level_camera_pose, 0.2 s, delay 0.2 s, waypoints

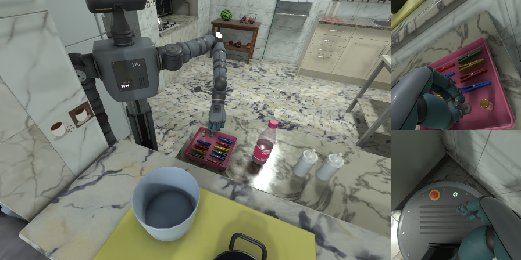R -321 1005 693, 43 66 62, 0 68 -73, 96, tips 15 -12 123, 21 106 124, 4 106 125, -13 107 122, -28 104 102. L 91 588 649, 0 100 1, 13 0 99, 0, tips 15 -39 124, 24 -57 126, 6 -51 125, -10 -40 62, -21 -39 56. Camera 1487, 1 67 74, 100 -2 0
R420751423543566562500568427096t500500500i500500500m500500500r500500500l500500500 L523647412500600501513500599000t500500500i500500500m500500500r500500500l500500500

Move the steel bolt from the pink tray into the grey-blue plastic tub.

L520630405500600499513500599000t500496499i499504499m500502499r500499497l500499497
